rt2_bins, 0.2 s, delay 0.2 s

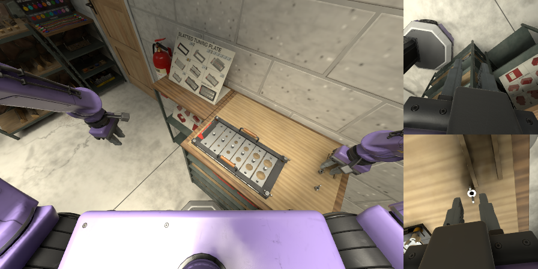R 301 -545 63, 0 0 -100, -73 -68 0, 28. L 409 354 130, 0 0 -100, 100 -4 0, 28. Base. Head 0 58. Camera 119 0 629, 53 0 -85, 0 -100 0

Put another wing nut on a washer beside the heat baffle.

0 128 128 121 128 128 128 178 128 128 128 128 128 128 178 128 128 128 128 128
